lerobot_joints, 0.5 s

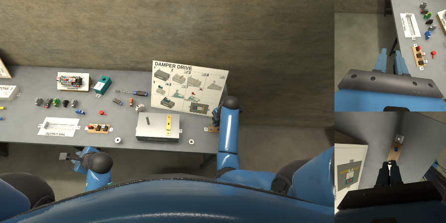R joints 13 3 98 0 -99 -124, 450 -301 75, 4 0 -100, -93 -36 -3, 9. L joints 0 -38 138 -47 -82 -111, 260 376 204, 26 72 -64, 94 -34 -1, 22. Torso joints 833. Base. Camera 95 -4 881, 49 -2 -87, -4 -100 0
{"right_j1.pos": 13.0, "right_j2.pos": 2.6, "right_j3.pos": 98.1, "right_j4.pos": 0.2, "right_j5.pos": -98.6, "right_j6.pos": -124.2, "right_grip.pos": 10, "left_j1.pos": -0.2, "left_j2.pos": -38.5, "left_j3.pos": 138.4, "left_j4.pos": -46.9, "left_j5.pos": -81.9, "left_j6.pos": -110.6, "left_grip.pos": 23, "t1.pos": 832.5, "forward.pos": 0.0, "left.pos": 0.0, "turn_left.pos": 0.0}

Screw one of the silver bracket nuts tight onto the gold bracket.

{"right_j1.pos": -1.9, "right_j2.pos": 6.0, "right_j3.pos": 102.3, "right_j4.pos": 0.4, "right_j5.pos": -101.5, "right_j6.pos": -98.6, "right_grip.pos": 0, "left_j1.pos": -0.1, "left_j2.pos": -38.5, "left_j3.pos": 138.4, "left_j4.pos": -46.9, "left_j5.pos": -81.9, "left_j6.pos": -110.6, "left_grip.pos": 23, "t1.pos": 832.5, "forward.pos": 0.0, "left.pos": 0.0, "turn_left.pos": 0.0}
